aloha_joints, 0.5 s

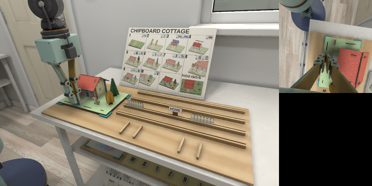R joints 56 33 138 -2 9 -144, 312 -427 53, 0 -1 -100, 100 1 0, 5. Torso joints 18. Base. Camera -94 -961 382, 77 43 -47, 46 -89 -6
[0.984, 0.571, 2.409, -0.042, 0.154, -2.519, 0.03, 0.018, 0.000, 0.000, 0.000]

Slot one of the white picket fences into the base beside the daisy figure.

[0.986, 0.496, 2.386, -0.027, 0.250, -2.536, 0.05, 0.018, 0.000, 0.000, 0.000]
